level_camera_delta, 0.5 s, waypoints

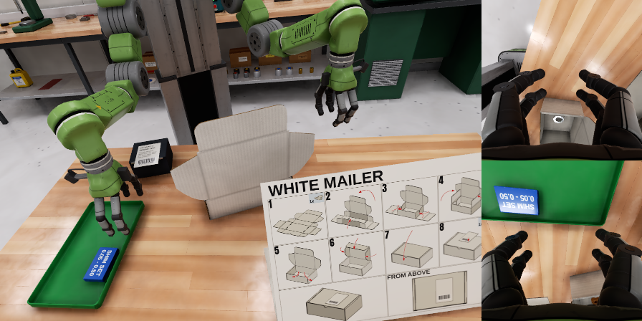R -340 504 453, 1 100 1, -1 -1 100, 106, tips 18 -61 146, 18 61 146, -18 60 146, -18 -61 146. L 226 430 697, 0 100 1, 38 1 -93, 52, tips 19 34 147, 18 -34 146, -18 -34 146, -18 34 147. Base. Camera 601, -6 63 77, 99 10 0

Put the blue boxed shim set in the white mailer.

R435530407499512500501t500500500i500500500m500500500r500500500 L499500501500500500501t500501500i500500500m500500500r500501500 B500500500
